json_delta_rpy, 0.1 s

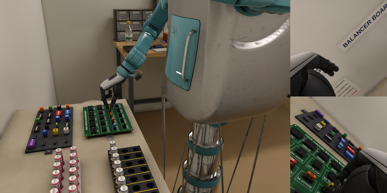R 309 -268 51, 5 0 -100, 100 -7 5, 0, tips 15 40 124, 16 55 125, 7 45 63. L 517 -36 506, 0 0 -100, -100 0 0, 96, tips 15 12 123, 21 -106 124, 4 -106 125. Base. Camera 397 654 476, -23 -89 -39, -97 25 0

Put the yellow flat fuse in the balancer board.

{"right": {"position": {"x": 0.0, "y": -0.3, "z": -1.5}}}
